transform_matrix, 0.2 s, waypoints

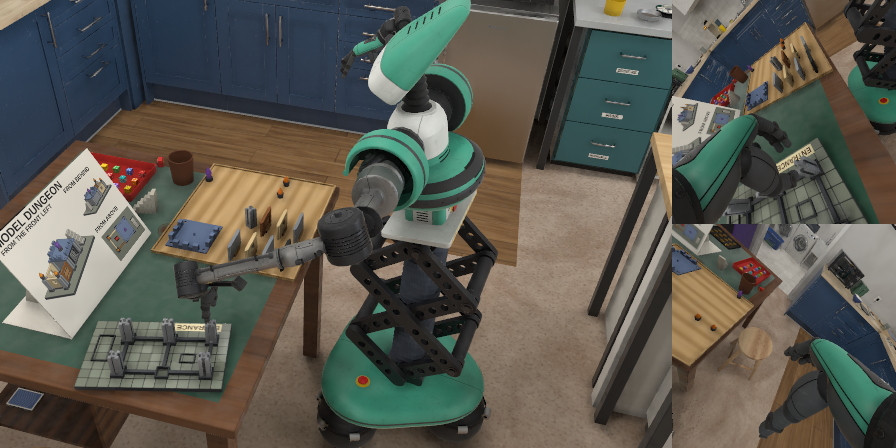R 335 -341 315, 1 0 -100, 98 20 1, 96, tips 15 -12 123, 21 106 124, 4 106 125, -13 107 122, -28 104 102. L 334 572 124, 1 0 -100, -43 90 -1, 34, tips 15 -22 124, 24 -71 126, 6 -71 126, -10 -40 66, -22 -39 60. Base. Camera -339 1459 1255, 30 -72 -62, -91 -41 4
right matrix: -0.195 0.981 0.012 0.335 0.981 0.195 0.003 -0.341 0.001 0.012 -1.000 0.315; gripper: 0.096; thumb: 0.015 -0.012 0.123; index: 0.021 0.106 0.124; middle: 0.004 0.106 0.125; ring: -0.013 0.107 0.122; little: -0.028 0.104 0.102
left matrix: -0.902 -0.432 0.014 0.334 -0.433 0.902 -0.002 0.572 -0.012 -0.008 -1.000 0.124; gripper: 0.034; thumb: 0.015 -0.022 0.124; index: 0.024 -0.071 0.126; middle: 0.006 -0.071 0.126; ring: -0.010 -0.040 0.066; little: -0.022 -0.039 0.060
base: 0.000 0.000 0.000

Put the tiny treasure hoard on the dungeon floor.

left matrix: -0.902 -0.432 0.013 0.334 -0.433 0.902 -0.003 0.572 -0.011 -0.008 -1.000 0.123; little: -0.021 -0.039 0.060
base: 0.000 0.000 -0.010
